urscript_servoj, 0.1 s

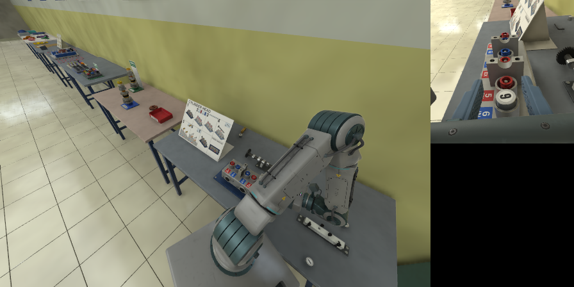R joints 79 50 -31 126 60 98 -5, 151 -296 161, 90 35 -27, 37 -93 1, 50. Torso joints 603. Base. Head -29 45. Camera -5 111 778, 62 -35 -70, -49 -87 0
servoj([1.3810, 0.8649, -0.5422, 2.1978, 1.0507, 1.7175, -0.0792])
rq_move(140)
set_torso([0.603])
set_base([0.000, 0.000, 0.0000])
set_head([-0.5100, 0.7782])

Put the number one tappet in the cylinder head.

servoj([1.3324, 0.7905, -0.6144, 2.1815, 0.9353, 1.6491, -0.0634])
set_base([0.000, 0.000, -0.0001])
